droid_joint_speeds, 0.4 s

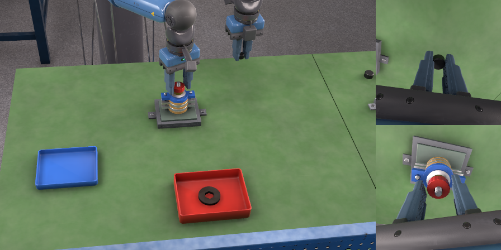R joints -9 3 96 0 -99 -163, 450 -155 109, 0 0 -100, -13 -99 0, 42. L joints -22 7 93 0 -101 3, 450 66 122, 0 0 -100, 33 94 0, 19. Torso joints 817. Base. Camera 1344 -830 1059, -56 45 -70, 60 80 4

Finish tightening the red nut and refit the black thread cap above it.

[0.00, 0.00, 0.01, 0.00, 0.00, -0.03, 0.98, 0.00, 0.00, 0.00, 0.00, 0.00, 0.00, 1.00, 0.000, 0.000, 0.000, 0.000]
